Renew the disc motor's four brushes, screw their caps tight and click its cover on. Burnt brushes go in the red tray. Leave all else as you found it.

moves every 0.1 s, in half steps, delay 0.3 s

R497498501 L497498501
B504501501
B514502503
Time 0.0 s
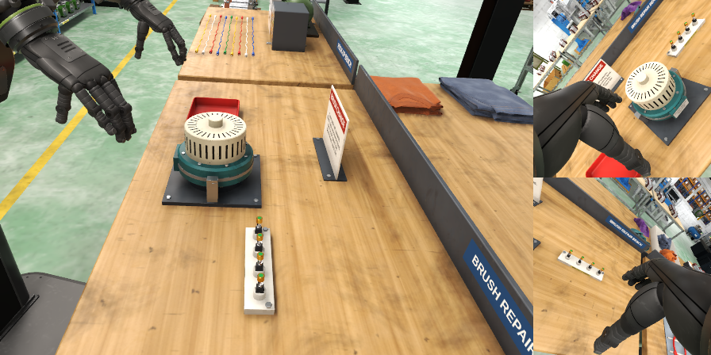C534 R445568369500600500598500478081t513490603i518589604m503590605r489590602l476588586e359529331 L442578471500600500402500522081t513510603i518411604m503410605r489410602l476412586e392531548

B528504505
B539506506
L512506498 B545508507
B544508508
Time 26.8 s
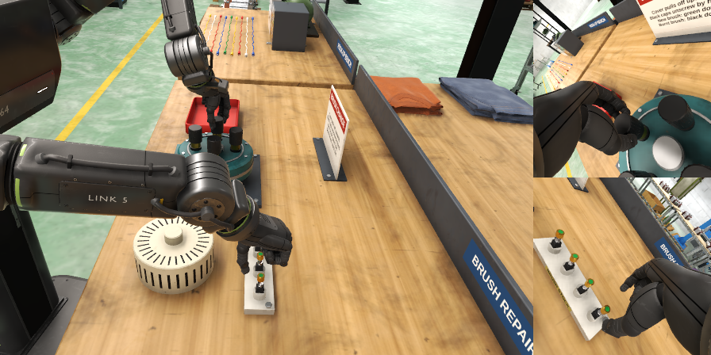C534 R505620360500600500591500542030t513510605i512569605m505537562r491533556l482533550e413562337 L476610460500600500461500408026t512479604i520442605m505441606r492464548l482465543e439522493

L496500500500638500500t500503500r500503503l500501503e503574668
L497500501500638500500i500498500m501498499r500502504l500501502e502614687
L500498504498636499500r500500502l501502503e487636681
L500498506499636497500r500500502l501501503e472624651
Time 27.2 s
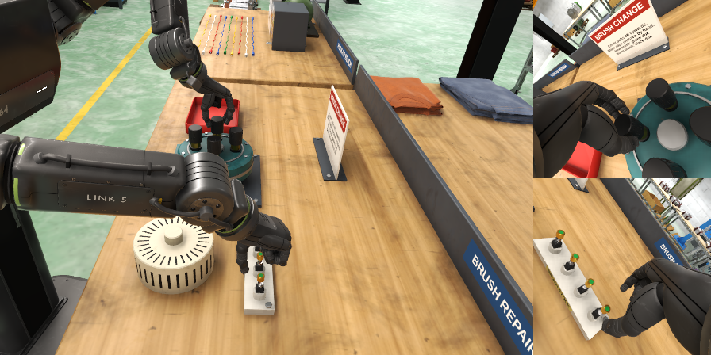C534 R505620360500600500591500542030t513510605i512569605m505537562r491533556l482533550e413562337 L476610460499600500414499449032t512483604i520439605m504439606r492464548l482465544e436520506

L501498507499636497500r500500502e464604617
L500498506499636497500
L501498503496632498500r500500502l500500501
L504498502496628498500l500500501e499558523
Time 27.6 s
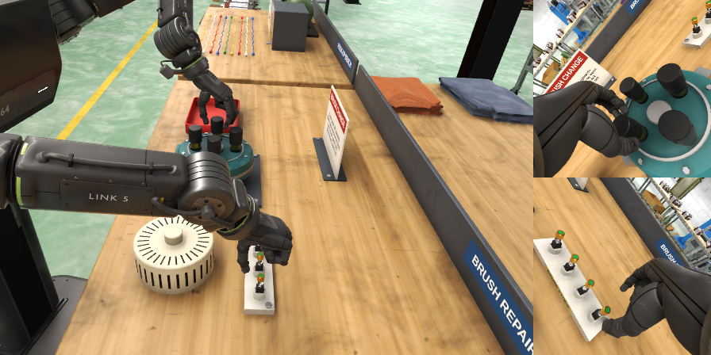C534 R505620360500600500591500542030t513510605i512569605m505537562r491533556l482533550e413562337 L476610460498600501403498525035t512484604i520437605m505437605r492466552l482467548e435538534

L504498500496630500500l500500501
L502498501496634500500r500500501
L500498500495636502500
L496496498495638502500t500496500i500505500m500504500e556534434
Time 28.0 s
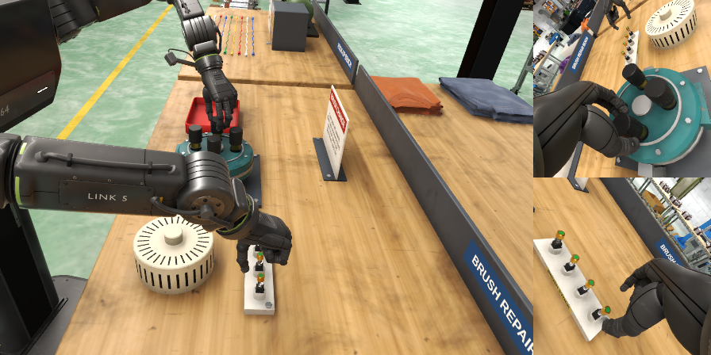C534 R505620360500600500591500542030t513510605i512569605m505537562r491533556l482533550e413562337 L476610460500600502448498585035t512485604i520437605m505437605r492466554l482467549e431549544

L497496497496638500500t500495500
L497496497497622501500t500495500i500505500m500504500e557508411
L497498497498582499500t500499500i500501500m500499500
L496498500500524500500t501491498i499505499m500504499r500500499
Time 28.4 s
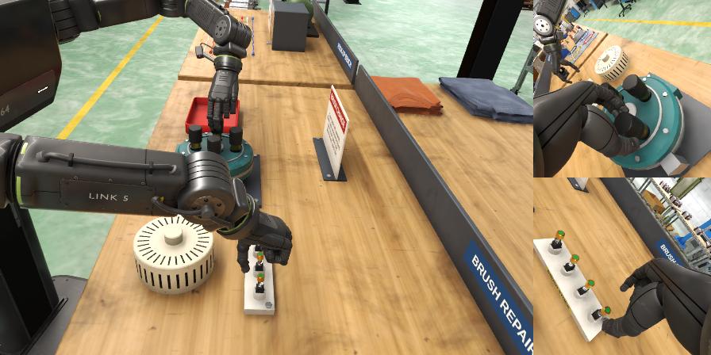C534 R505620360500600500591500542030t513510605i512569605m505537562r491533556l482533550e413562337 L477610461500600501521499598034t512484604i520438605m505437605r492466555l482467550e437558539

L497500501501454498500t501481494i499510497m500508497r500500497l500500498e481490531
L497500503503400499500t502474491i499513496m499512496l501500498
L497498503500368500500m499509497
L497498501500358500500t505475491i498514496m499510497r500500498l501499498e442468571
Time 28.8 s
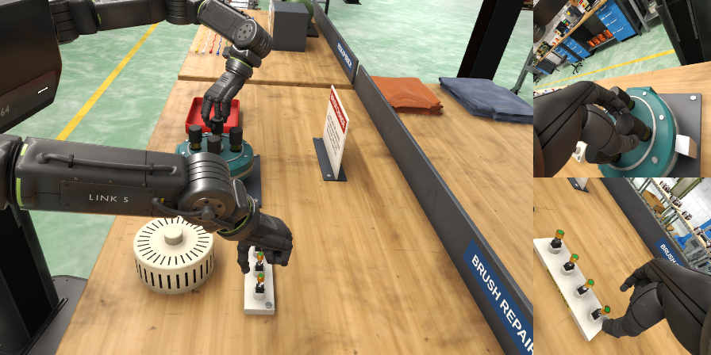C534 R505620360500600500591500542030t513510605i512569605m505537562r491533556l482533550e413562337 L477610460500600499568500574027t513481604i520442605m505440605r492466555l482467550e444559529

L497498501498360499500m500510497r500500498
L496498498498364499500t507476492r500500498l500500498e460440529
L496498498496370498500t506478493m500509497r500500498l500500498e474430504
L494498498496372498500t505483495i498510497m500506498r500500498
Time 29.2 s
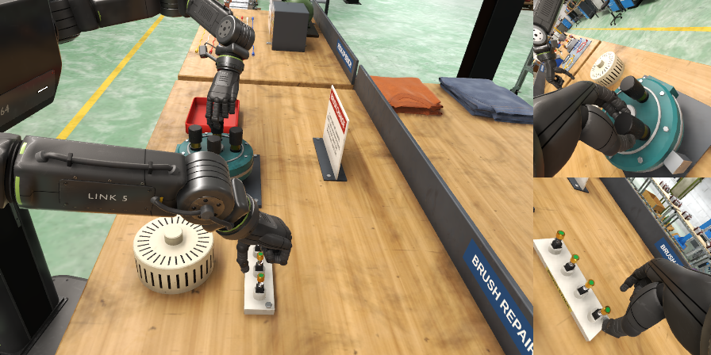C534 R505620360500600500591500542030t513510605i512569605m505537562r491533556l482533550e412562337 L477610461500600502510498599023t510478604i521443605m505443604r492466552l483467547e436556541

L494498498499370497500t505487497i498508498m500504499r500500498l500500498
L496498498499362497500t505490498i498506499m500503500r500499498l500499498e529464447
L499496497500356496500i499508498m500504499
L499496497500354496500t505487497i499509498m500506498e553458394
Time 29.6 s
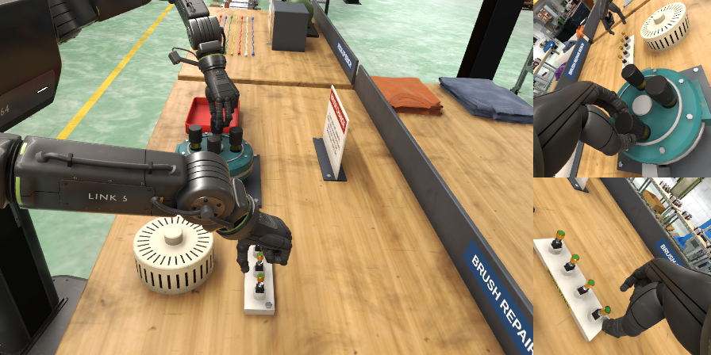C534 R505620360500600500591500542030t513510605i512569605m505537562r491533556l482533550e413562337 L477610461499600502446498584023t511478604i521443605m505444604r492466550l482467545e431546544

L497498497500354496500t505483495i498512497m500507497r499499499l500499500e547430361
L497498497502354496500t505479493i498513496m500508497e530404330
L499498497503354497500t505478493m500509497e510396311
L499496497505354498500t505476492i498514496m500510497e490408305
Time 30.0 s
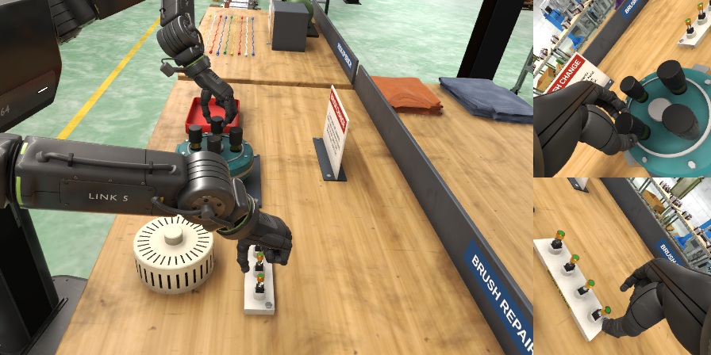C534 R505620360500600500591500542030t513510605i512569605m505537562r491533556l482533550e413562337 L476610461498600500401498512024t512479604i520442605m505443604r492465548l482466543e436540534

L501496498503352497500e488442326
L501496498503356497500t505479493i498512497m500508497e492478358
L501496498502390496500t502491498i499505499m500504499e499498404
Lt500501500i501500500m500500499
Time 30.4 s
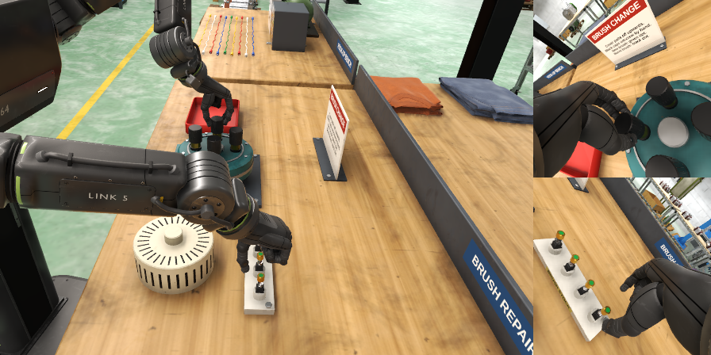C534 R505620360500600500591500542030t513510605i512569605m505537562r491533556l482533550e413562337 L476610461498600499424498435023t512478604i520443605m505443604r491464547l482465543e439524506

L500498500501510498500i500499500m500499500
L499498502500574500500t501502500i500499500m500499500
L499498502500618500500t501502500i500498500m500498500e486480566
L497498501500638500500t501504500i500497500m500497500
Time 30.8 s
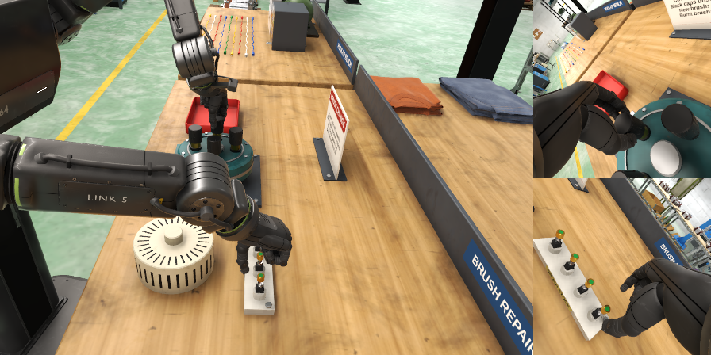C534 R505620360500600500591500542030t513510605i512569605m505537562r491533556l482533550e413562337 L476610460500600500478500403024t511478604i520442605m505443605r491464547l482465543e438521488

L496498500500644500500t500503500e496516633
L496498500500646500500t500503500m500499500r500500501l500500501e506558672
L496500500498646499500i500499500m500499500r500501504l500501503e507602696
L498498504498646499500m501499500r500501503e494630697
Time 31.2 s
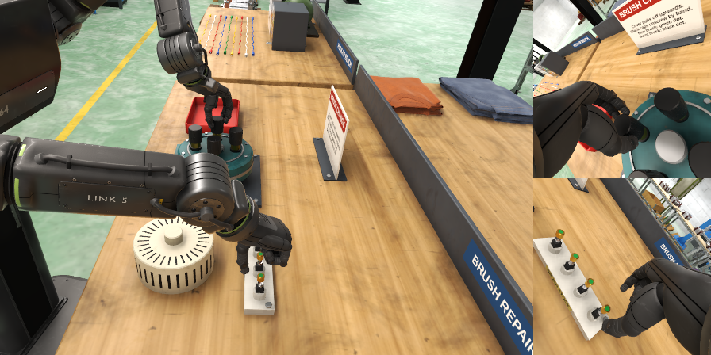C534 R505620360500600500591500542030t513510605i512569605m505537562r491533556l482533550e413562337 L477610460500600500434500425030t512482604i520439606m505440605r491464547l482465543e436518496

L500498506497644497500e476640676
L501498509499644497500r500500502l500500501e466624638
L501500509499640497500l500500501
L502498505498634499500l500500501
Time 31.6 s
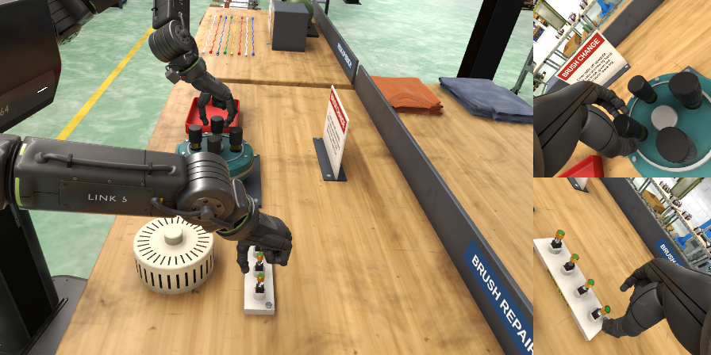C534 R505620360500600500591500542030t513510605i512569605m505537562r491533556l482533550e413562337 L476610459498600500400498499035t512485604i520437606m505438605r491465550l482466546e436530525

L504498502496630498500r500500502l500500501e497564527
L503496499494630500500l500500501e517578507
L502498501495636502500r500500502l501500501
L500498500495642502500l501500501
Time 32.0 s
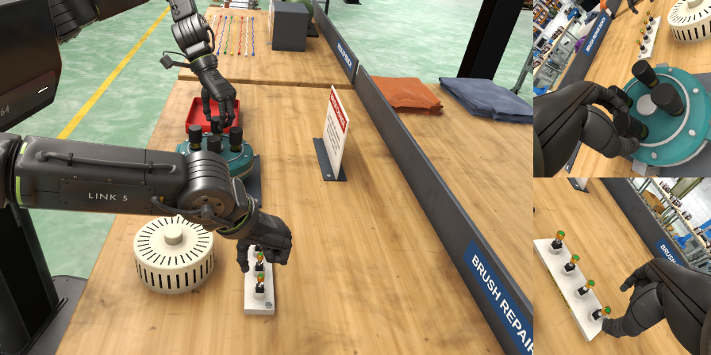C534 R505620360500600500591500542030t513510605i512569605m505537562r491533556l482533550e413562337 L476610461499600502424498565035t512485604i520437606m506437605r491465552l481466547e431546543

L496498498495646502500t501495501i500506500m500504501r500501502l501501502
L495498496496646500500t501495501e566520409
L495498496497626501500t500495500m500505500e554500412
L497496497497582501500t500497499m500501499
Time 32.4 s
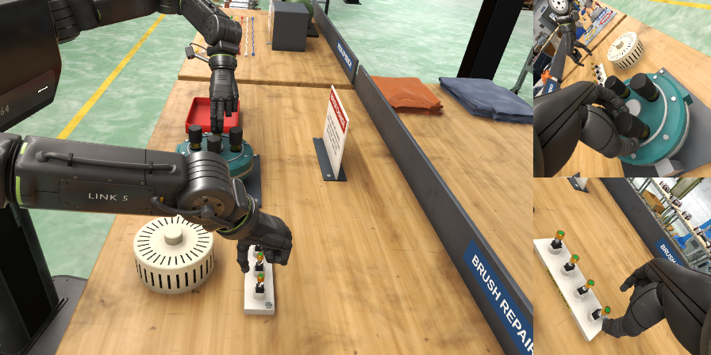C534 R505620360500600500591500542030t513510605i512569605m505537562r491533556l482533550e413562337 L477610461500600502489498599035t512485604i520437606m506437605r491465554l482466548e435557542

Lt501488497i499506498m500504498r500500498l500500499
Lt502478493i498510497m499508497l500500498
Lt502474490i498512496m499510496r500500497l501500498
Lt502475491l501499498
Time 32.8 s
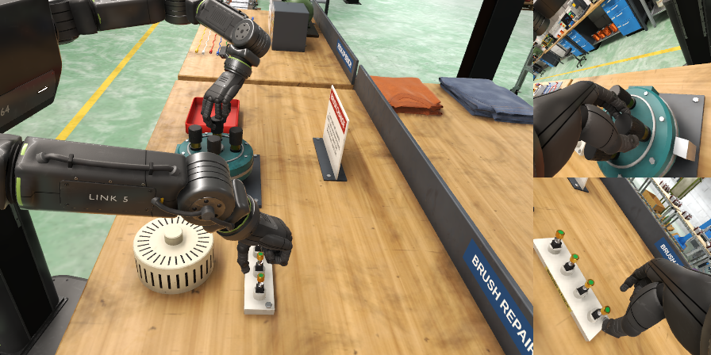C534 R505620360500600500591500542030t513510605i512569605m505537562r491533556l482533550e413562337 L476610460500600500566500575027t513481605i520442606m505442605r491466556l482467550e444559530

L496498500501496498500t502474491i499514496m500511497r500500498l501499498
L496498500503458499500r500500498l500500498e485492526
L497498501503414499500t501477492i499512496m500508497r500500498l500500498
L497498501500376500500t501483495i498509498m500505498r500500498l500500498e449478576
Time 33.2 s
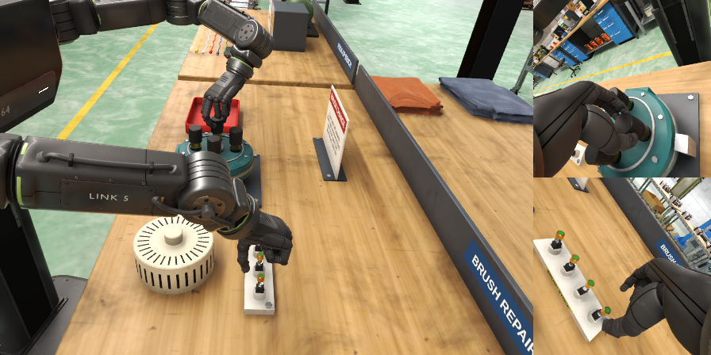C534 R505620360500600500591500542030t513510605i512569605m505537562r491533556l482533550e412562337 L477610460499600499570501572023t513478604i520443605m505444604r492466553l482467547e444559529

L497498501498362499500t501487497i498506499m500503499r500500498
L497498501498360499500t502491498i499505499m500503499r500499498l500499498
L498498499498362499500t502494499i499504499m500502500e456450538
L496498498498368499500t502496499i499504499m500502500r500499499l500499500
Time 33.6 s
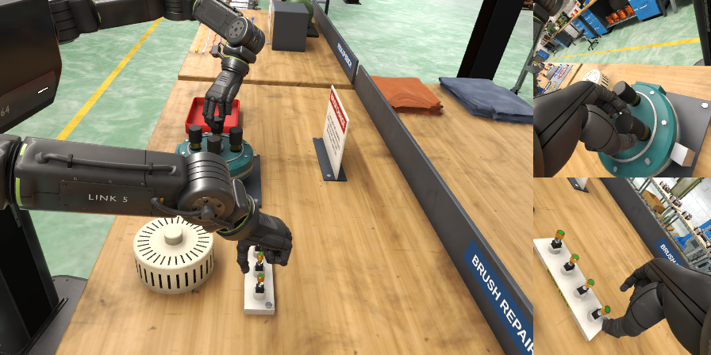C534 R505620360500600500591500542030t513510605i512569605m505537562r491533556l482533550e412562337 L476610460500600501538499592023t511479604i521444605m505444604r492467550l482466545e440557536

L496498498498372499500t502494499m500503499r500499500l500500501e485474509
L496498498496370498500t502488497i499507498m500505498
L498498499497364497500t504482495i499509497m500508497r500499500
L498496499498358495500t505478493i498512497m500511496r500499499l500500499
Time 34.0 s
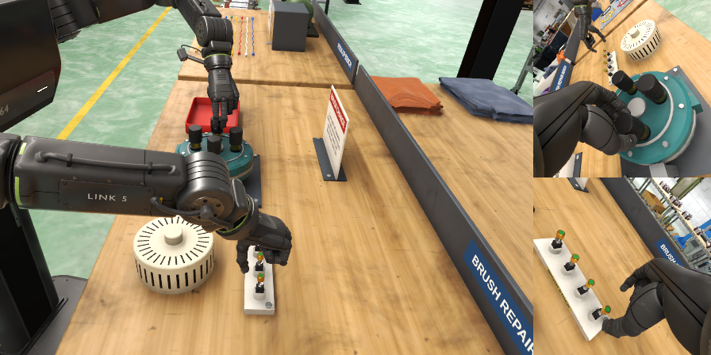C534 R505620360500600500591500542030t513510605i512569605m505537562r491533556l482533550e413562337 L476610461499600502461498592025t512480604i520443605m505442605r492466548l482465543e432550544

L499496497500354496500t505476491i498514496m500512495e555456406
L499496497501354498500t505475491e553420368
L499496497501354498500t505476492e537388338
L498496499503352499500t505478493i498512496m500510496r500500499e519380315
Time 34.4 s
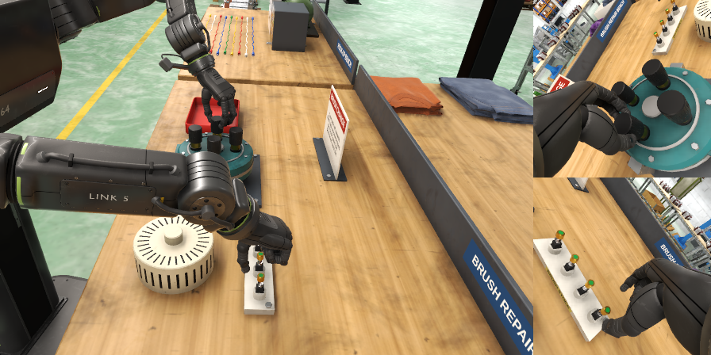C534 R505620360500600500591500542030t513510605i512569605m505537562r491533556l482533550e413562337 L476610461499600500409498540023t511478604i520443605m505443605r492464548l482465544e434548541

L498496499505352498500t505483495i498509497m500508497e500390309
L497496501504352500500t505487497i498507499m500506499e485414312
L497496501503352499500t505490498i499506499m500504499e484450335
L498494499503372499500t502494499i499504499m500503499e489478372
